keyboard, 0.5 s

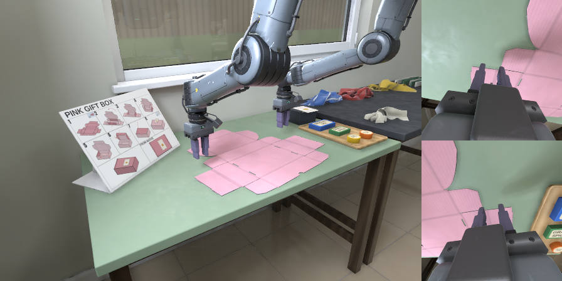R 315 379 1111, 0 100 0, 80 0 60, 30. L -58 380 828, 0 100 0, 80 0 61, 30. Base. Camera 446, -2 37 93, 100 6 0

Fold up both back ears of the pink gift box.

R> a7 f49 w7 L> a4 f48 w9
